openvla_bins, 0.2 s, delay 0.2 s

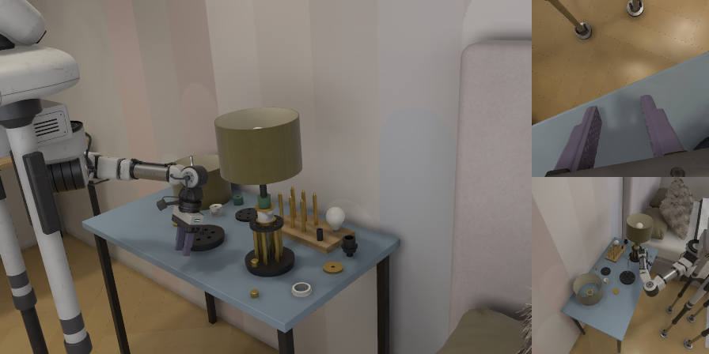R -249 216 1573, -18 97 16, -58 -23 78, 40. Base. Camera 802, -8 -93 -35

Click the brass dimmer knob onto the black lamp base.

143 136 117 122 100 120 93 128 128 128
